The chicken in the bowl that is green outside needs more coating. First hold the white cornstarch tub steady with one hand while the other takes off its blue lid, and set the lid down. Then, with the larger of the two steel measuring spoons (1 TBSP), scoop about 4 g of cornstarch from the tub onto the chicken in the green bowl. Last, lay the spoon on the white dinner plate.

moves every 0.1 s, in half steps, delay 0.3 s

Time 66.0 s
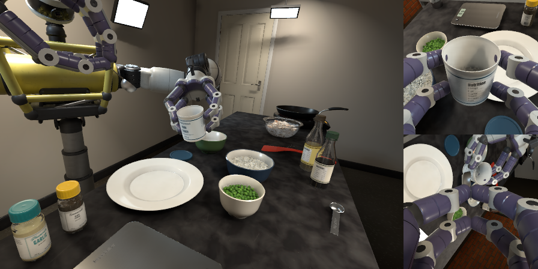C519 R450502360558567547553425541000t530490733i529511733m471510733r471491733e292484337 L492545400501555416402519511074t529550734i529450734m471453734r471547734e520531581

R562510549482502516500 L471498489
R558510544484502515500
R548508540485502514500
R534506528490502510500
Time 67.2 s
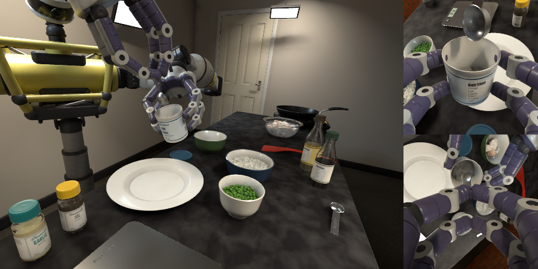C519 R471506376542585533567447552000t530490733i529511733m471510733r471491733e324470360 L481544396506558419403523509074t529550734i529450734m471453734r471547734e521530568

R508514506497500503500
R514528512496500507500
R522542521493500510500
R526550522491500511500
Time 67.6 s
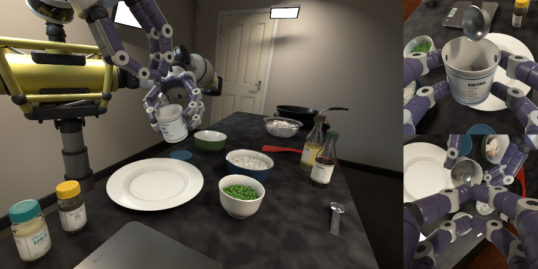C519 R471507376541585532567448552000t530490733i529511733m471510733r471491733e325470361 L481544396506558419403523509074t529550734i529450734m471453734r471547734e521530568

R526552522490500510500
R526550522490500510500
R519542518491500508500
R515534513494500505500
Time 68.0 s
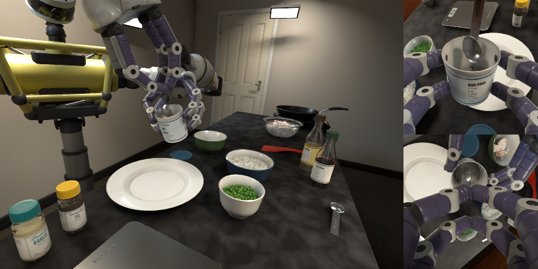C519 R476517380534590528571456555000t530490733i529511733m471510733r471491733e333472367 L481544396506558419403523509074t529550734i529450734m471453734r471547734e521530568

R508526509
R505522506
R505520506
R507520507501500499500
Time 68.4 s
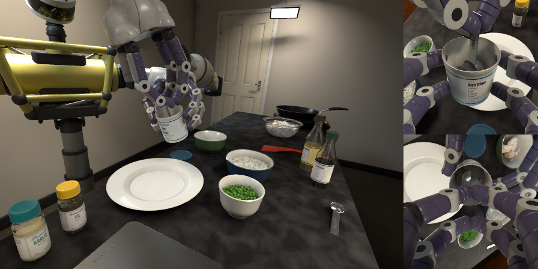C519 R479525383530592524572461557000t530490733i529511733m471510733r471491733e339474372 L481544396506558419403523509074t529550734i529450734m471453734r471547734e521530568

R507518507504500493500
R506514503509500486500
R503506500518500478500
R497502497524500473500
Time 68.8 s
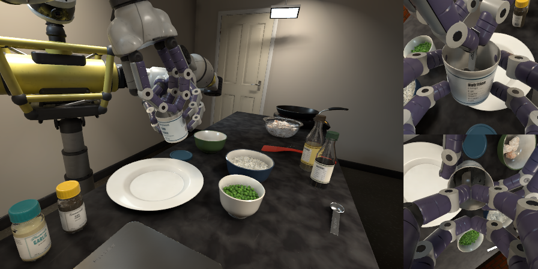C519 R481529384532591525572459557000t530490733i529511733m471510733r471491733e338476370 L481545397506558419403523509074t529550734i529450734m471453734r471547734e521530568

R486502488527500470500
R477500481528500468500
R471498475527500467500
R468496472527498467500 L499500499
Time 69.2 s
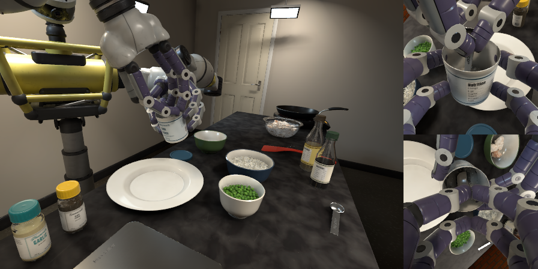C519 R481529384546581536564442550000t530490733i529511734m471510733r471491733e326482356 L481545396506558419403523509074t529550734i529450734m471453734r471547734e521530569

R464492468528498468500
R462492465529498470500
R460490463527498470500
R463492466525498471500
